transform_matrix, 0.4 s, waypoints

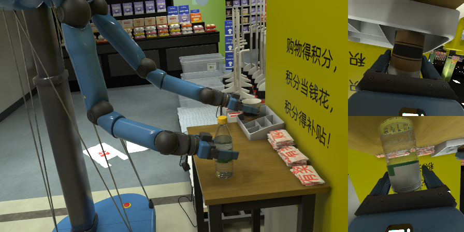R 558 -413 95, 93 19 -31, -20 98 0, 82. L 763 6 82, 94 -6 -34, 6 100 0, 78. Camera 359 -1382 596, 2 94 -35, 99 -6 -9
right matrix: -0.305 -0.201 0.931 0.558 -0.061 0.980 0.191 -0.413 -0.950 0.002 -0.311 0.095; gripper: 0.082
left matrix: -0.341 0.061 0.938 0.763 0.020 0.998 -0.057 0.006 -0.940 -0.001 -0.341 0.082; gripper: 0.078

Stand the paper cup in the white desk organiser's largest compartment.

right matrix: -0.305 -0.201 0.931 0.561 -0.061 0.980 0.191 -0.413 -0.950 0.002 -0.311 0.094; gripper: 0.078
left matrix: -0.343 0.061 0.938 0.763 0.022 0.998 -0.057 0.006 -0.939 0.001 -0.343 0.082; gripper: 0.094
